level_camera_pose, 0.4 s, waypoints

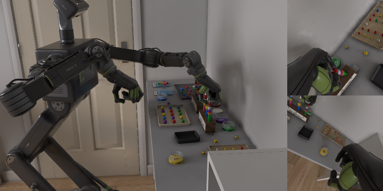R -72 421 1094, 1 100 1, 100 0 -9, 13, tips 17 27 106, 18 67 107, 7 44 74, -10 40 66, -21 39 60. L 276 535 1339, -10 100 -1, -94 -9 32, 6, tips 17 -31 106, 18 -60 107, 7 -44 71, -10 -40 63, -21 -39 57. Base. Camera 660, -1 34 94, 100 4 0
R482605523501600501600500491013t500500500i500500500m500500500r500500500l500500500 L569634585490600499406491532006t500500500i500500500m500500500r500500500l500500500 B500500500

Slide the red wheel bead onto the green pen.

R482605523501600501600499491013t500499500r500501500 L569634585490600499406491532004t500499500i500501499
